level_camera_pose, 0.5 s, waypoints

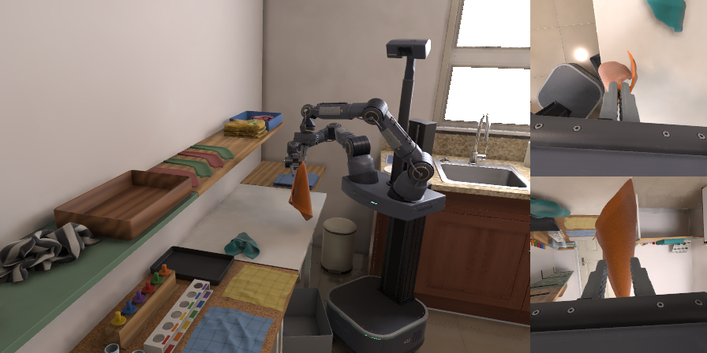R 181 681 1998, 5 41 -91, 100 0 5, 30. L 191 532 1798, -12 96 -25, -89 0 45, 3. Base. Camera 1670, 0 33 94, 100 -1 0
R545670750505541409600500505030 L548633699488596475411500545003 B500500500

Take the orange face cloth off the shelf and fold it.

R546672750510540409599499510030 L548632701474593474430500571000
